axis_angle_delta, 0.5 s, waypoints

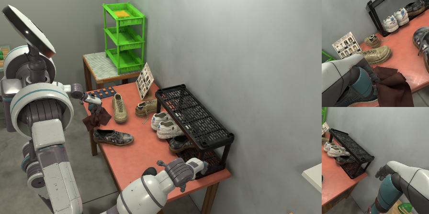R 536 -574 389, 17 7 -98, 93 33 18, 108, tips 21 -6 153, 30 122 155, 6 122 154. L 386 444 62, 1 1 -100, -100 -3 -1, 1, tips 17 -39 153, 32 -60 154, 6 -60 154. Base. Camera -20 -1189 1399, 40 69 -61, 88 -46 7

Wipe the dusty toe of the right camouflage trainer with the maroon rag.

right position: 0.0 0.1 0.0; rotation: -0.71 0.70 -0.07 0.1; gripper: 10.8; thumb: 0.0 -0.1 0.0; index: 0.0 -0.1 0.0; middle: 0.0 0.0 0.0
left position: -0.9 -1.8 -0.7; rotation: -0.91 0.36 -0.22 0.1; gripper: 0.0; thumb: 0.6 -2.4 -0.8; index: -0.3 1.5 -0.7; middle: 0.1 0.7 -0.4
base: 0.0 0.0 0.0
